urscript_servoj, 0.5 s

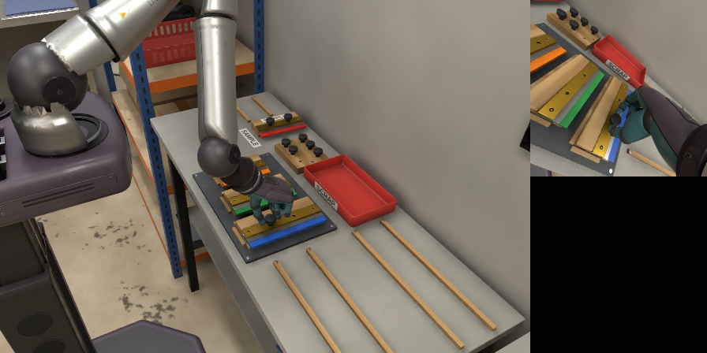R joints -11 66 -40 129 142 61 -141, 405 -116 905, 0 0 -100, 100 0 0, 13, tips 15 27 125, 15 66 126, 7 45 69, -10 42 62, -21 41 56. Torso joints 837. Base. Camera 76 -731 1552, 36 71 -61, 89 -46 0
servoj([-0.1896, 1.1598, -0.6907, 2.2566, 2.4865, 1.0576, -2.4606])
rq_move(220)
set_thumb([0.015, 0.027, 0.125])
set_index([0.015, 0.066, 0.126])
set_middle([0.007, 0.045, 0.069])
set_ring([-0.010, 0.042, 0.062])
set_little([-0.021, 0.041, 0.056])
set_torso([0.837])
set_base([0.000, 0.000, 0.0000])

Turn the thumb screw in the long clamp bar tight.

servoj([-0.1909, 1.1590, -0.6903, 2.2564, 2.4876, 1.0552, -2.4592])
rq_move(239)
set_thumb([-0.001, 0.033, 0.125])
set_index([0.031, 0.060, 0.126])
set_middle([0.007, 0.045, 0.068])
set_base([0.000, 0.000, 0.0001])
